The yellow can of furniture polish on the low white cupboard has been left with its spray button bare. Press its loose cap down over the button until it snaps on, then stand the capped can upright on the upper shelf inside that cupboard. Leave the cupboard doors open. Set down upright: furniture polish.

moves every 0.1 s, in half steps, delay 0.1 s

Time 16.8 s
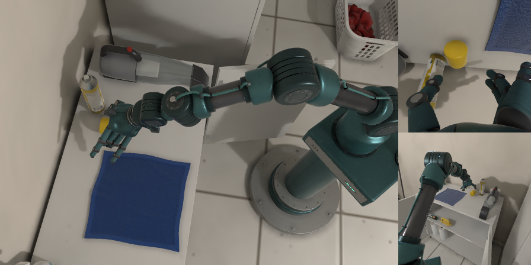C566 R451774373439578516481505402087t500446644i535602629m512551647r488551647l465602629

R522468501454556513500r500496500
R524466502448564514500t500503500m500498500r500497500
R524470502446566513500t500498500m500499500r500500499
R522476501446564513500t500501500i500498502m500498500r500499500l500498502
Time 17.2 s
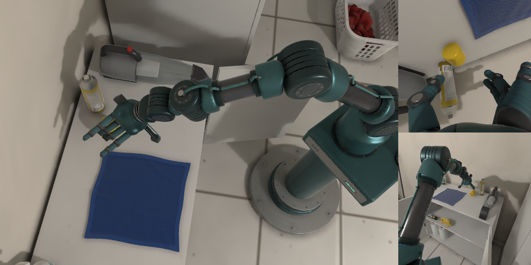C566 R456768374439578515444470423081t500448644i535602629m512547647r488548647l465602629

R521482503445564515500i500500499m500499500l500501500
R519488504445564515500
R516492505446566513500t500503500i500499501m500498500r500497500l500498502
R515496506445566512500t500502500i500502498m500501500r500499500l500499500
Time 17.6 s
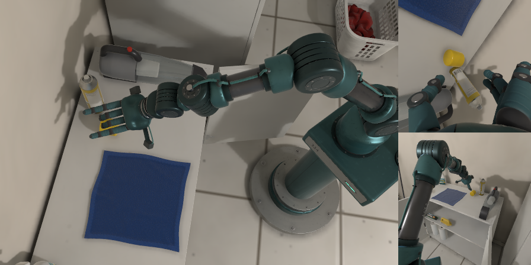C566 R460765374437577514425444465080t500449644i535600632m512547647r488547647l465602629

R513498505445564512500m500501500l500501499
R512502507445564512500i500504497m500501500r500501500
R511506504445564512500l500504496
R510510506445564512500l500503497
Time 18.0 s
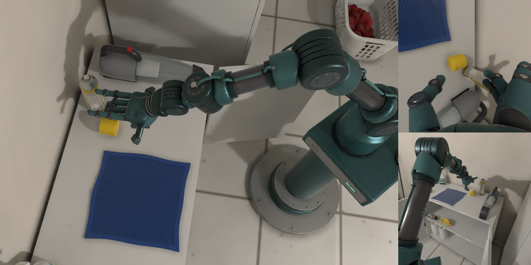C566 R462765376437576513430436532079t500450644i535601630m512547647r488547647l465601631

R509514505445564512500i500501499
R506518506444564514500l500503497
R504522505445564512500
R503528506443564511500
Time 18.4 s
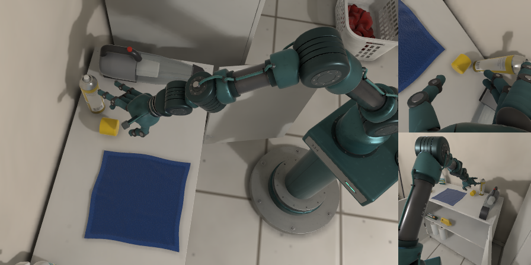C566 R464768377435575512461454580079t500450644i535603629m512547647r488547647l465600631

R500534507443562511500
R499536506445560512500
R497534505450554511500
R497528505461542508500
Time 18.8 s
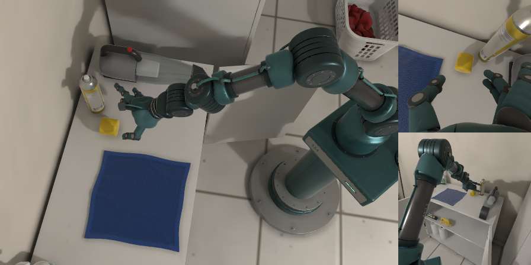C566 R464775378434574510502488599079t500450644i535603629m512547647r488547647l465600631

R500520504475528504500
R499508502487514502500
R500502500
hold
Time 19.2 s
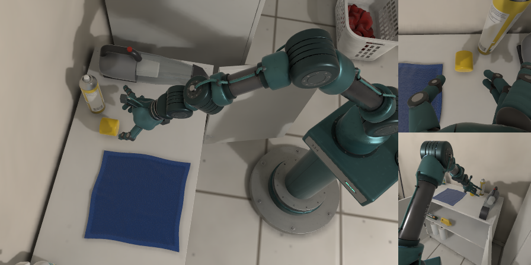C566 R463778379434574510515500599079t500450644i535603629m512547647r488547647l465600631

R500500500500500500500
R500500500
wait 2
R485518503
R469534505t500502500m500498500r500498500l500502498
R458548508500502500500t500505500m500495500r500495500
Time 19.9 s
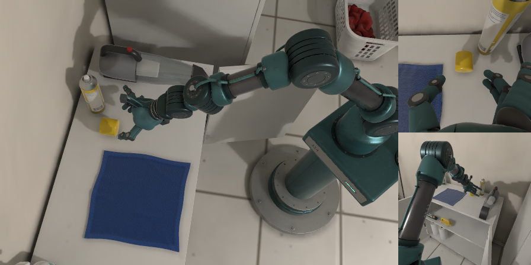C566 R462780379434574510515500599079t500450644i535603629m512547647r488547647l465600631

R456546509
R460544509m500496500r500496500
R468534507t500503500
R482520503
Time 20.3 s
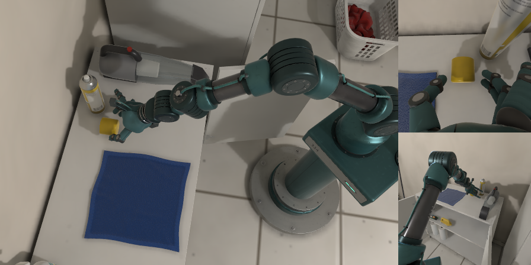C566 R453789381434574511516500599070t500454644i535603629m512542647r488542647l465600632

R493508500t500501500m500499500r500499500
Rt500502500i500497502m500498500r500498500l500501499
Rt500503500i500500499l500503497
Rt500506500i500501499m500494500r500494500
Rt500509500m500492500r500492500
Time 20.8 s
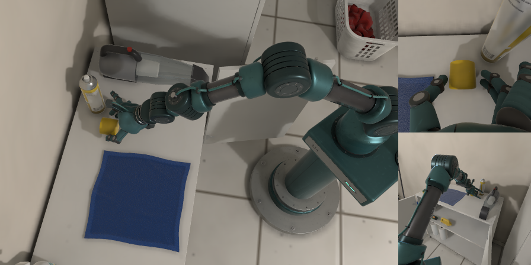C566 R452791381434574511516500599067t500455644i535600631m512541647r488541647l465599633

Rt500512500m500489500r500489500
Rt500511500m500495500r500495500
Rt500499500m500499500r500499500
Rt500501499i500498502m500498499r500498499l500503498
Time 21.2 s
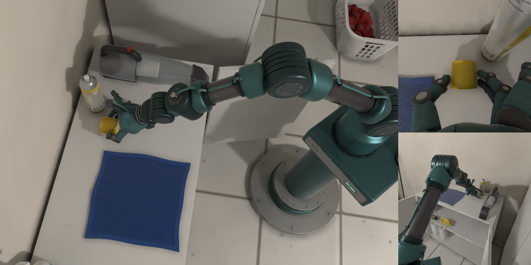C566 R452791381434574511516500599052t500463645i535603629m512533647r488533647l465599632

Ri500496504l500501499
Rt500503500i500495504
Ri500495504l500498501
Ri500498502m500498500l500497503
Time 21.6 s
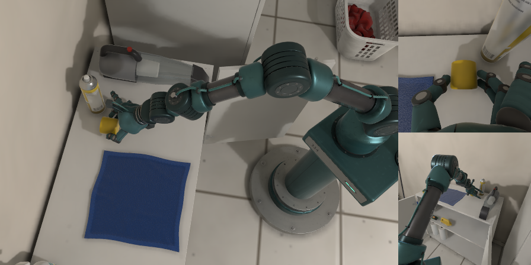C566 R452791381434574511516500599053t500462644i535599633m512533646r488533646l465600632

Ri500498502l500496503
hold
Ri500500499r500498500
R507490500504496500500
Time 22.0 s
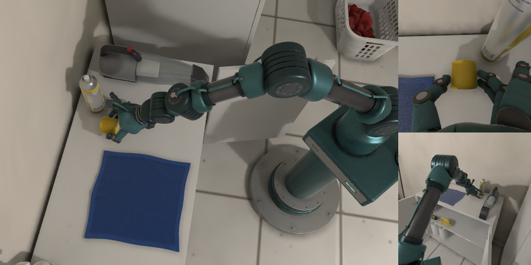C566 R452791381434574511516500599053t500462645i535596635m512533647r488533646l465595635

R523472497513488498500
R541446493523476497500i500499501
R555424492533464496500
R554416494541452496500
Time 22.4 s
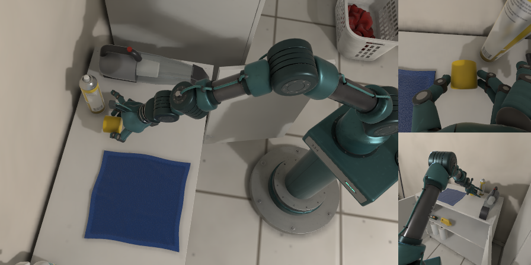C566 R457783380433574511505489599053t500462645i535597633m512533647r488533646l465595635

R543416497551442495500
R528426500557438493500
R518428501560436493500
R507434504560436493500
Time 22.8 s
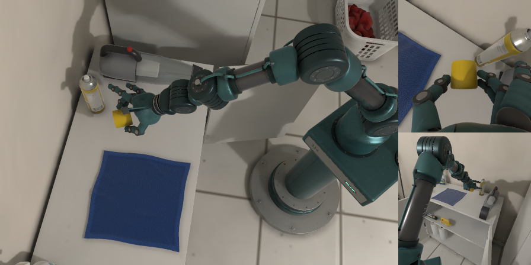C566 R465767379432572510466455583053t500462645i535595635m512533647r488533646l465595635

R498438508560436493500
R490442510560436493500
R483442513559438494500
R478446515560438495500
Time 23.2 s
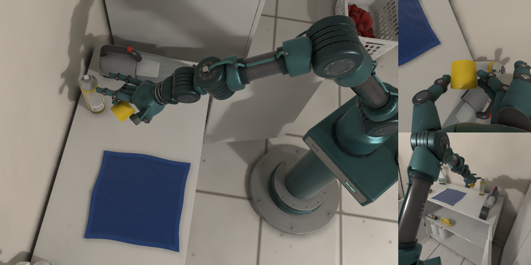C566 R465754381431571509435432535053t500462645i535595635m512533647r488533646l465595635

R473448519560436495500
R469452521560436495500
R464458526562438496500
R460464525562438496500
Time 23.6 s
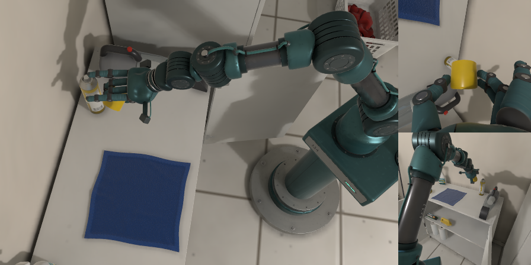C566 R459744385429570508431433474053t500462645i535595635m512533647r488533646l465595635

R457468531562440496500
R452472535562440496500
R448482539564438497500
R445490547561440498500
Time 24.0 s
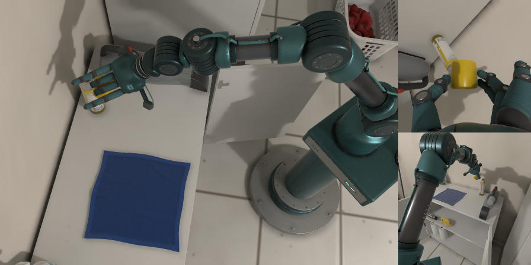C566 R451738390428569508448453428053t500462645i535595635m512533647r488533646l465595635

R445496547558444499500
R450498543551452499500
R461500531539464500500
R479500520523478500500
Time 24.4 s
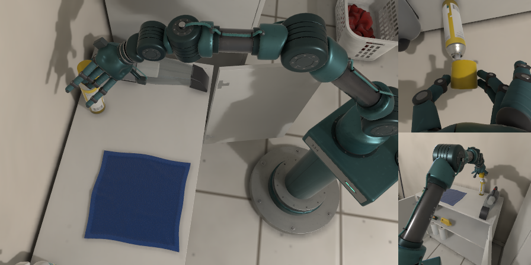C566 R439737400426567506485493401053t500462645i535595635m512533647r488533646l465595635

R492500507
hold
hold
R500500500
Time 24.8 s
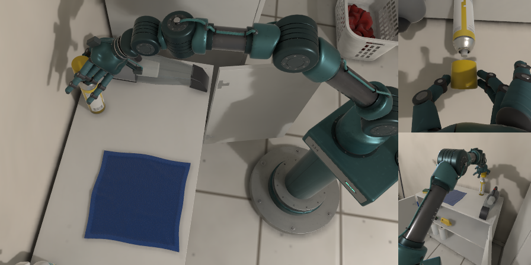C566 R437737402426567506491500400053t500462645i535595635m512533647r488533646l465595635

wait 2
R501520498503500499500
R502542497
R500552496503500499500
R500544500
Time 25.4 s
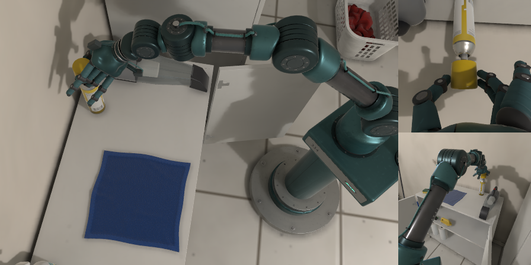C566 R438742401426567507491501400053t500462645i535595635m512533647r488533646l465595635

R500528500
hold
hold
hold
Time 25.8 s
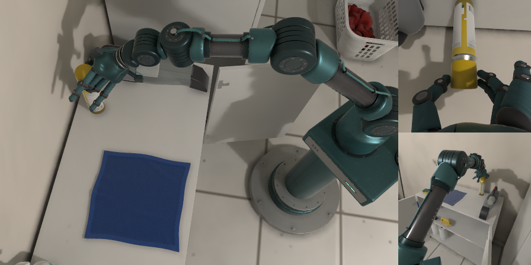C566 R437747401426567507491501400053t500462645i535595635m512533647r488533646l465595635

R500512500t500509498m500493499r500494499
R500524500t500517496i500497502m500486498r500487498l500497502
R499534502t500526492i500494504m500479495r500480495l500493504
R501532503t500526493i500493504r500480495l500493504
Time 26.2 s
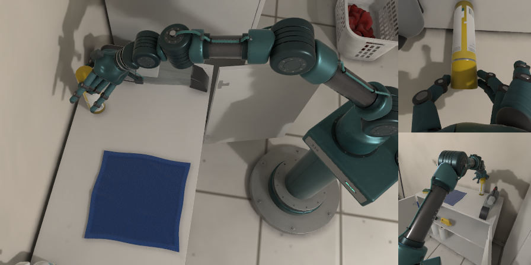C566 R437749401426567507491501400050t500464644i535594636m512532647r488532646l465594636

R502542501t500526493i500493504m500478495r500479495l500493504
R502548501i500493504l500494503
R502548501i500493504l500495503
Ri500494503l500496503
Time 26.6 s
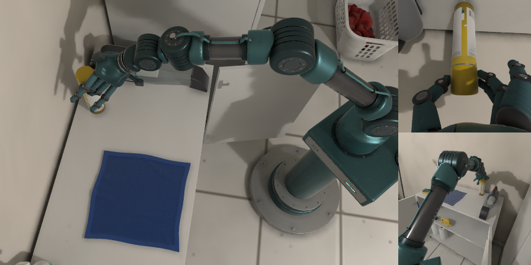C566 R437752402425566507491501400049t500464644i535585642m512532646r488532646l465585641

Ri500494503l500496502
Ri500495502l500495503
hold
hold
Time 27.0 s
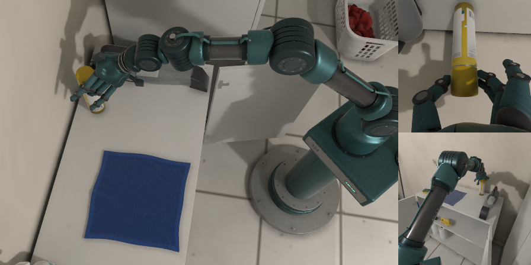C566 R438752402425566507491501400049t500464644i535578644m512532646r488532646l465580644

R499518502t500523495i500499501m500481496r500481496l500498501
R499504502t500521495m500482496r500483496l500498501
R500494500t500519496m500484497r500484497
R502488501t500518496r500485497
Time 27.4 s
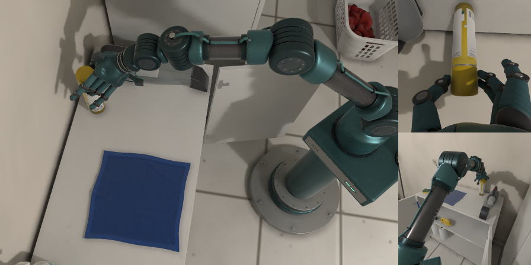C566 R437752402426567507492501400050t500464644i535578645m512532646r488532646l465578645

R500488500m500485497
Rt500517497r500486497
R500496500m500486497
Rt500516497
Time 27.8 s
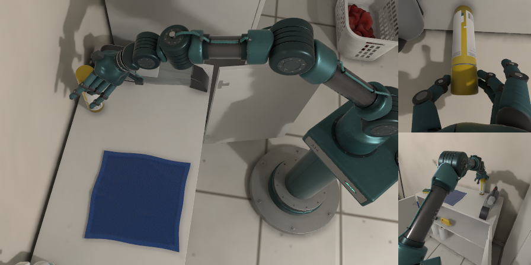C566 R438751402426567507491501400050t500464644i535577645m512532647r488532647l465578645

Rr500487497
hold
hold
hold
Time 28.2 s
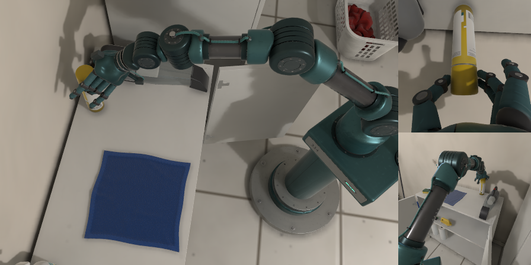C566 R438751402426567507491501400050t500464644i535577645m512532647r488532647l465578645

hold
hold
R500504500
R500512500t500512498m500490498r500490498
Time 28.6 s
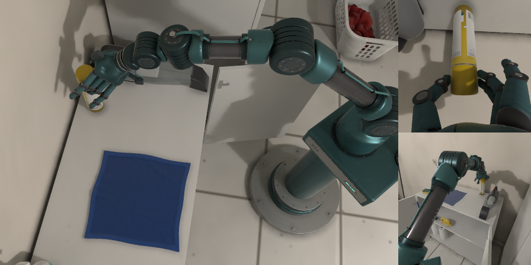C566 R438751402426567507491501400050t500464644i535577645m512532647r488532647l465578645

Rt500504500m500497500r500497500
Rt500499500m500501500r500501500
hold
Rt500499500m500501500r500501500
Rt500499500
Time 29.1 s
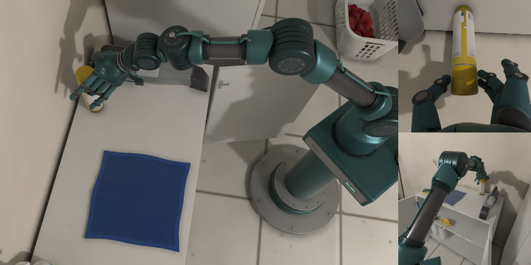C566 R438752402426567507491501400054t500462644i535577645m512534647r488534647l465578645

Rt500497500m500503500r500503500
Rt500497500r500503500
Rt500497500
hold
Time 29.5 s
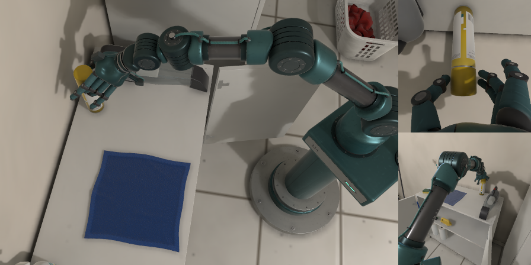C566 R438752402426567507491501400059t500459644i535577645m512536647r488536647l465578645

R500502500m500502500r500501500
R500516500500500504500t500496500i500512494m500505500r500505500l500512494
R497532501499500509500t500497500i500516491m500505500l500514492
R496546502499500513500i500519488l500514492
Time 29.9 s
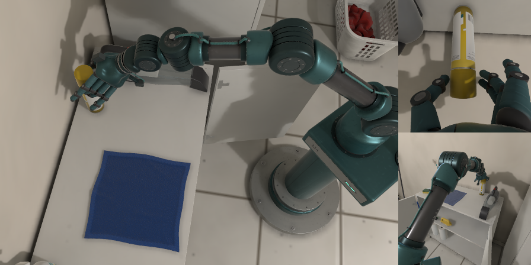C566 R437755402424565507491501400065t500457644i535586641m512540647r488540647l465586641

R495550504501500514500i500513491l500513491
R498544503499500513500i500510492l500512491
R499532502499500509500i500506495
R499518502l500505496
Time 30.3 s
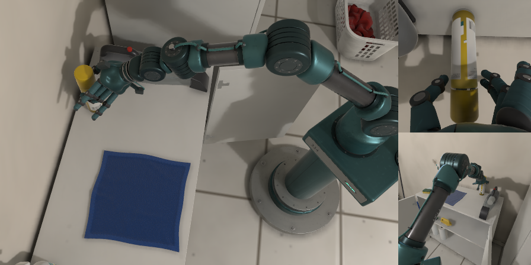C566 R437764403419558507491500400067t500456644i535600631m512541647r488541647l465600631

hold
Ri500501499l500501499
hold
hold
Rt500504500m500497500r500497500
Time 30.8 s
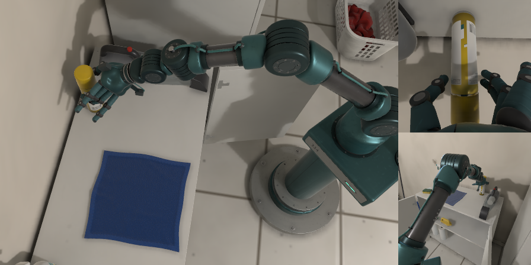C566 R436765403419558507491500400067t500456644i535602629m512541647r488541647l465601631

Rt500507500m500493500r500493500
Rt500510500m500490500r500490500
Rt500501500m500499500r500499500
Rt500508499i500498502m500495499r500495499l500501499
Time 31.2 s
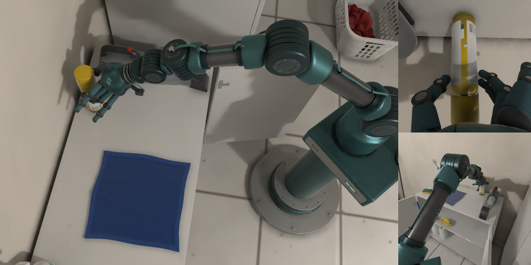C566 R436764403419558507491500400056t500462644i535602629m512535647r488535647l465600631

Rt500517497i500494505m500488498r500488498l500498501
Rt500526493i500494505m500480495r500480495l500495504
Rt500526493i500494505m500480495r500480495l500494505
Rt500527492i500494505m500479495r500479495l500495504
Rt500526493i500493505l500497502
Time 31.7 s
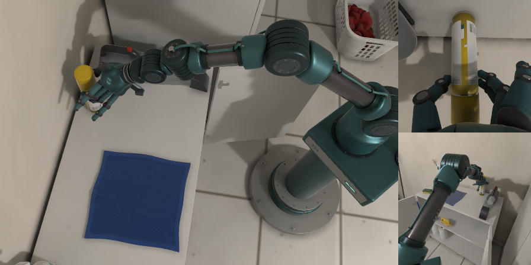C566 R436765403419558507491500400050t500465644i535596635m512533646r488533646l465593637

Ri500493505m500480495r500480495l500497502
Rt500525493i500493504
Ri500494504l500497502
R503498499i500495503m500481496
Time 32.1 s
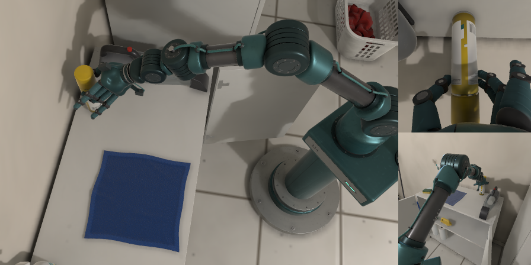C566 R436765403419558507491500400050t500465644i535588640m512533646r488533646l465590639

R516484493i500495503
R533470487499502502500i500497501r500481496
R559460474499504502500
R582464466500506500500t500524494i500498501
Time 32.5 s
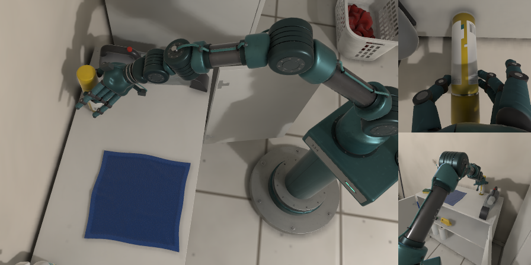C566 R441761401418557508490500400050t500465644i535582643m512533646r488533646l465588641

R596470458501508498500i500496502
R600478458501510498500
R601484457501508498500
R603484458500508500500
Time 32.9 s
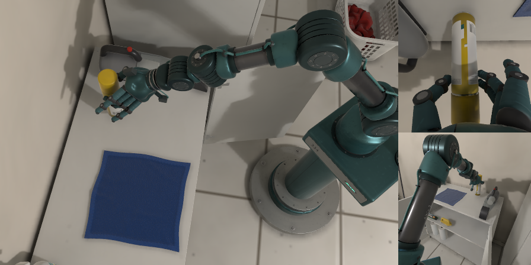C566 R460756393419557512485500401050t500465644i535579645m512533646r488533646l465587641

R604486456498508499500i500499500
R602488455499508497500
R601490457499510497500
R601492457501510498500
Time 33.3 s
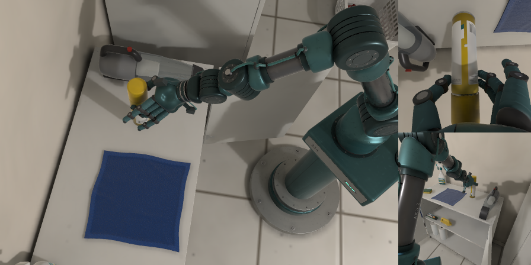C566 R482753384420558516480500402050t500465644i535578645m512533646r488533646l465587641

R599494456501508498500
R602496455501508498500
R600498454498510499500
R601500452500510500500
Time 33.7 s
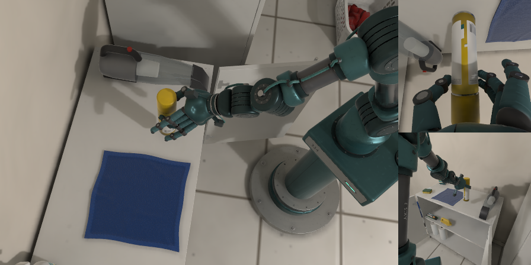C566 R500752376421558521475500403050t500465644i535578645m512533646r488533646l465587641

R601504452500510500500
R600510451501510498500
R597518452499512497500
R594528448499512497500
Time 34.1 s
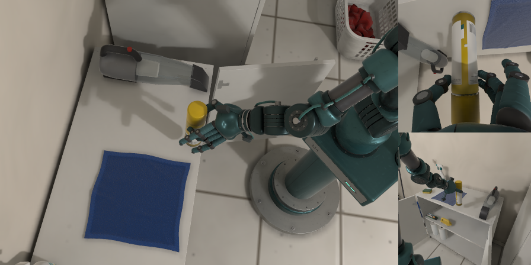C566 R523754365423558526468500405050t500465644i535578645m512533646r488533647l465587641

R584546449500512500500
R571562449500514500500
R547582455501514498500
R524596463501512498500
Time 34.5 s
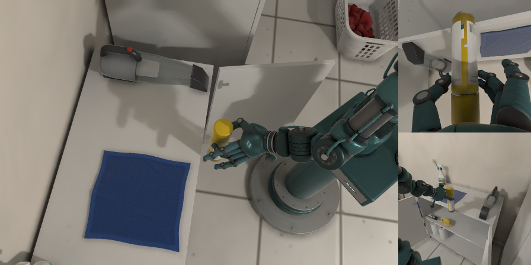C566 R538762357425558532461499408050t500465644i535578645m512533646r488533647l465587641

R512608468502508501500
R509608473502506501500
R511610476500504500500
R513610482500502500500
